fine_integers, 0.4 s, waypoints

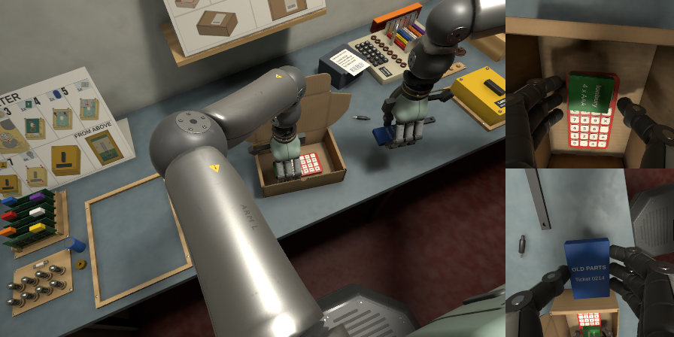R 499 -213 126, 1 0 -100, -98 21 -1, 44, tips 0 -32 144, 23 30 146, 0 30 146, -23 30 146. L 577 62 38, -1 0 -100, 98 -22 -1, 67, tips 0 43 145, 23 -42 147, 0 -41 147, -23 -41 146. Base. Camera 179 243 763, 51 -11 -85, -38 -92 -11
49892,-21339,12586,-19700,24409,-132,4374,0,-3168,14441,2303,2971,14628,0,2976,14644,-2303,2980,14638,57688,6177,3845,-24441,-19601,60,6703,0,4341,14490,2303,-4155,14695,0,-4131,14678,-2303,-4085,14636,0,0,0

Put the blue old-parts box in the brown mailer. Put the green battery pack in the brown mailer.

49957,-20984,12574,-19696,24407,-127,2922,0,-972,13766,2303,1791,14354,0,1795,14371,-2303,1797,14367,57337,6426,8413,-24441,-19601,58,6700,0,4169,14490,2303,-4050,14696,0,-4035,14679,-2303,-4033,14639,-1,3,1
